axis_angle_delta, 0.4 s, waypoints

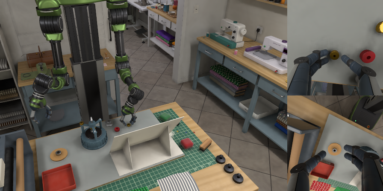R 451 -410 1085, -1 0 -100, -47 88 1, 45, tips 0 -32 145, 12 30 146, -12 30 146. L 473 117 882, 0 -1 -100, 7 -100 1, 32, tips 0 24 145, 12 -26 147, -12 -23 147. Base. Camera 1696 -336 1971, -76 35 -55, 42 91 0

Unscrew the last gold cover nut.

right position: 0.0 0.0 0.0; gripper: 4.5; thumb: 0.0 0.0 0.0; index: 0.0 0.0 0.0; middle: 0.0 0.0 0.0
left position: -0.1 -10.9 11.9; rotation: 0.03 -0.02 -1.00 9.8; gripper: 3.0; thumb: 0.0 0.0 0.0; index: 0.0 0.3 0.0; middle: 0.0 0.0 0.0
base: 0.0 0.0 0.0
